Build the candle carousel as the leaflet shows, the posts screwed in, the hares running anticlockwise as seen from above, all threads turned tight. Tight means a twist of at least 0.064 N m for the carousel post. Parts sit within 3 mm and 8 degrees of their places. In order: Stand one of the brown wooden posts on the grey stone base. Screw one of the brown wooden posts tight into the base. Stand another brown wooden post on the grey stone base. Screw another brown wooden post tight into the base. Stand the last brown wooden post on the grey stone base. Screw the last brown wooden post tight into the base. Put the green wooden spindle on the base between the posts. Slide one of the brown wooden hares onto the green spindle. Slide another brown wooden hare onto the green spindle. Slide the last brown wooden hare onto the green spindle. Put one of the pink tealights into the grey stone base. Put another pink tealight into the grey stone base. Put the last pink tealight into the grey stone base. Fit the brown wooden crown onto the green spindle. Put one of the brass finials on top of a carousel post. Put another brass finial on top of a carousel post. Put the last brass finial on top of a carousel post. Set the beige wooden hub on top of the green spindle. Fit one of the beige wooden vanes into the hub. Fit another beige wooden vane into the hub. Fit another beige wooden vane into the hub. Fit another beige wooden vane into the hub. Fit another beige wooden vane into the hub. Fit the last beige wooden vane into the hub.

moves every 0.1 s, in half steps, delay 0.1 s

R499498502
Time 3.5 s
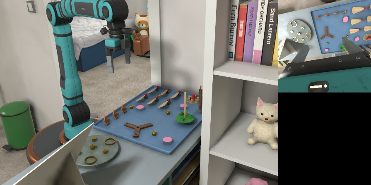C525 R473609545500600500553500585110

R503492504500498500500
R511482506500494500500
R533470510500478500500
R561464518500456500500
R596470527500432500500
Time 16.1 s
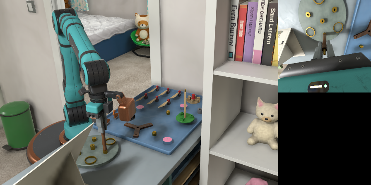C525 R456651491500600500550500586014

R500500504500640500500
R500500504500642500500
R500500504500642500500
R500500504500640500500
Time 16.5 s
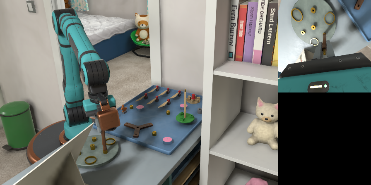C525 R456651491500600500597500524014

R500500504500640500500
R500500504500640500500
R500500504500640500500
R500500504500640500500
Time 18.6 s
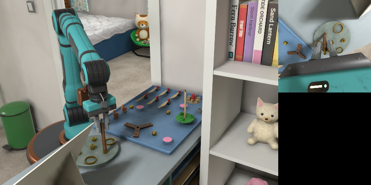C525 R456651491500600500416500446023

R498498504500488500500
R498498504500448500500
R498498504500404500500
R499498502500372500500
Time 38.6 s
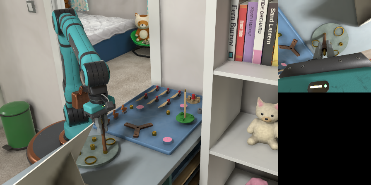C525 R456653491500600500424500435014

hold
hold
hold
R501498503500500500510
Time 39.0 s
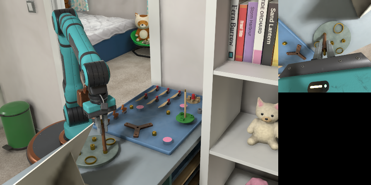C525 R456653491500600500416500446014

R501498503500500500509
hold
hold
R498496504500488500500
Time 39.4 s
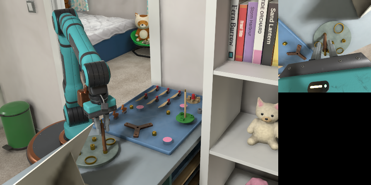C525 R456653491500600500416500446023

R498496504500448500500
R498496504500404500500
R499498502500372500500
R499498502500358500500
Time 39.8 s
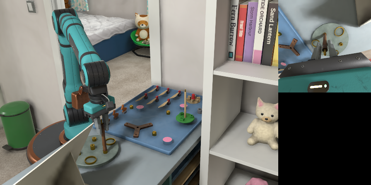C525 R456653492500600500437500422023

R499498502500356500500
R499496502500354500500
R501496503498356499500
R501496503498354499500
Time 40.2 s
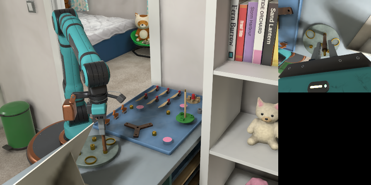C525 R456653491500600500515500401023

R500498504498354499500
R498498504500354500500
R499498502500356500500
R499496502500356500500
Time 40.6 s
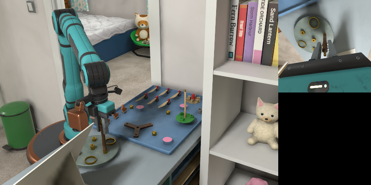C525 R456653492500600500578500437023

R499496502498356499500
R498496504498354499500
R498498504498354499500
R499498502500354500500
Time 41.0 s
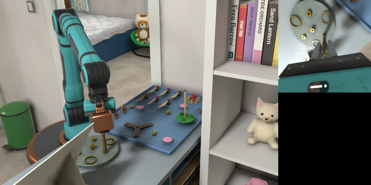C525 R456653492500600500597500526023

R499496502500356500500
R499496502500356500500
R499496502500356500500
R501498503500354500500
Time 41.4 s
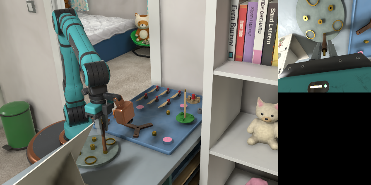C525 R456653491500600500546501589023

R501498503500354500500
R501498503502354501500
R498496504502356501500
R499496502502366501500
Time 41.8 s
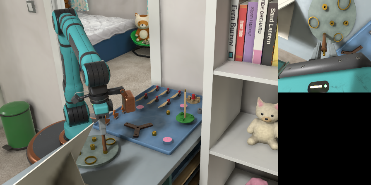C525 R456653492500600500464500593023

R499496502500406500500
R499496502500450500500
hold
hold
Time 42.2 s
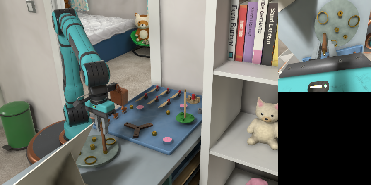C525 R456653491500600500423500564023

hold
R499498502500502500477
hold
hold
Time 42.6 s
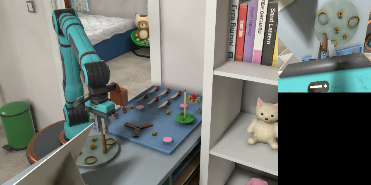C525 R456653491500600500423500563022

hold
hold
R500498504500528500500
R500498504500574500500
R500498504500614500500
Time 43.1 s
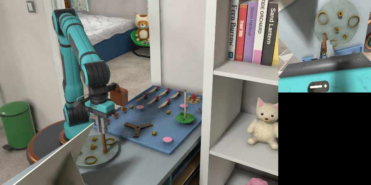C525 R456653491500600500425500566014

R498498504500636500500
R498498504500644500500
R498498504500646500500
R498498504500646500500
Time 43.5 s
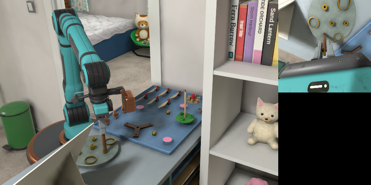C525 R456653491500600500485500599014

R498498504500646500500
R498498504500646500500
R500498504500646500500
R500498504500646500500
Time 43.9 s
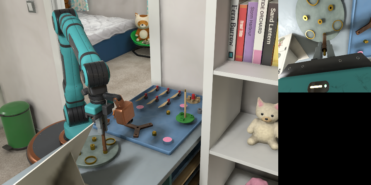C525 R456653491500600500563500578014

R500498504500646500500
R500498504500646500500
R500498504500646500500
R500498504500646500500
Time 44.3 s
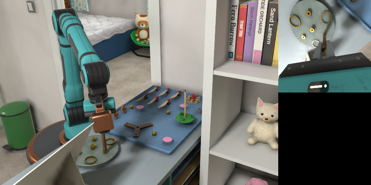C525 R456653491500600500600500505014

R500498504500646500500
R500498504500646500500
R500498504500646500500
R500498504500646500500
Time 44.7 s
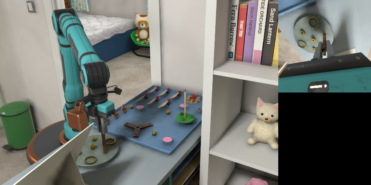C525 R456653491500600500571500429014

R500498504500646500500
R500498504500646500500
R500498504500646500500
R500498504500648500500
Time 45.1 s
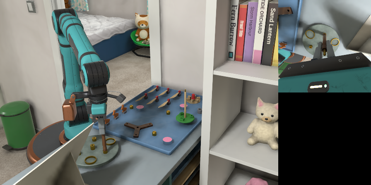C525 R456653491500600500495500400014

R500498504500648500500
R500498504500618500500
R500498504500574500500
hold
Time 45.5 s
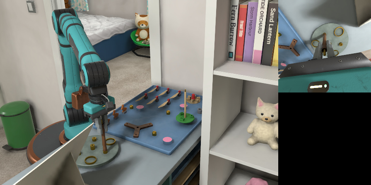C525 R456653491500600500424499435014

hold
hold
hold
R501498503500502500510
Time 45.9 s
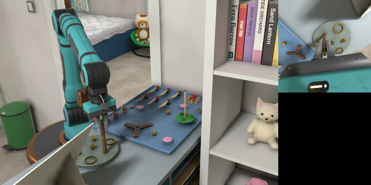C525 R456653491500600500416500446014

R501498503500502500509
hold
hold
R499494502
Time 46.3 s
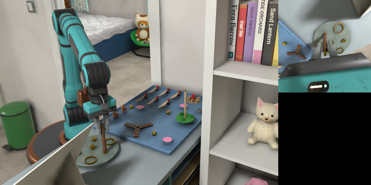C525 R456653492500600500416500446023

R499488502
R499476502
R499460502
R500442504
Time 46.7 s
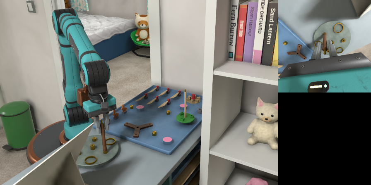C525 R456651491500600500416500446023

R503428506500498500500
R513418514500494500500
R534418529500482500500
R560420549500468500500
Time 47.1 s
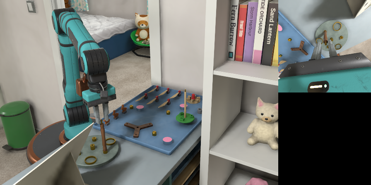C525 R457642492500600500416500445023

R589430571498452499500
R611444589500440500500
R625460598500434500500
R632470602501432498517
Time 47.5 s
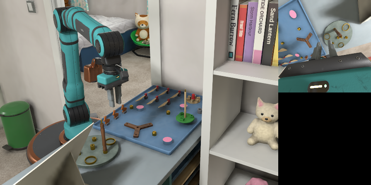C525 R472629504499600500435499424023

R634478603501434498500
R634482606501436498500
R634486606500436500500
R636490607501438498500
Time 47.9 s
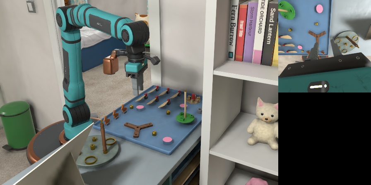C525 R494626520499600500467499406040

R636494607501438498500
R636498607501438498500
R636502607501438498500
R634504606501438498500
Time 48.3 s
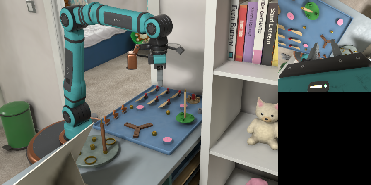C525 R514625535499600500498500400040

R634508606501438498500
R635510604501436498500
R635514604501434498500
R635520604501434498500
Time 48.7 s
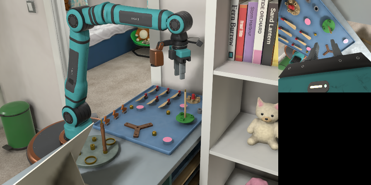C525 R539626555500600499538500407040

R634530603501432498500
R627540598501434498500
R610552584501440498500
R587560567500452500500
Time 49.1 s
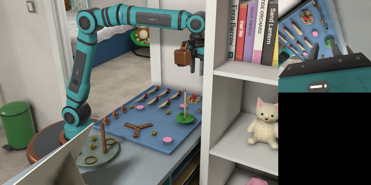C525 R558630569500600499567500425040

R556554545501470498500
R530544525
R511524510501496498500
hold
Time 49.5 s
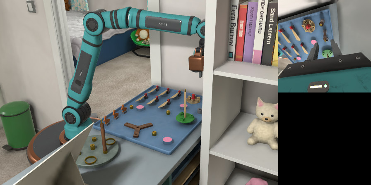C525 R570640579500600500581500442040

hold
hold
R498498499
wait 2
R497498496
hold
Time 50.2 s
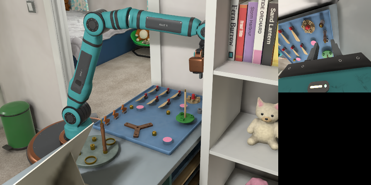C525 R570641579500600500581500442040

hold
hold
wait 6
R497504501500500500495
R496512498
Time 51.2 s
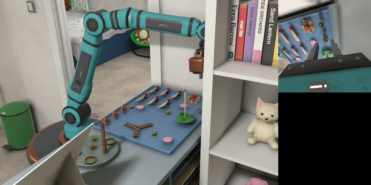C525 R570641578500600500581500442040

R496526498
R496538498
R498550499
R497556501
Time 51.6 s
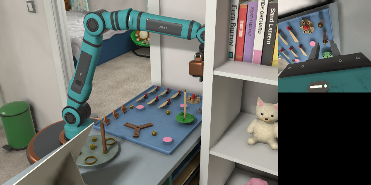C525 R570646578500600500581500442035

R497554501
R497546501
R498532499
R498520499
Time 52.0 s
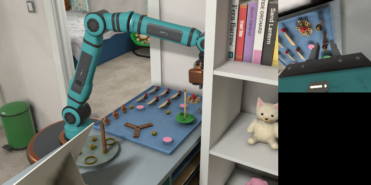C525 R570655578500600500581500442035

hold
hold
hold
R497498501500498500465
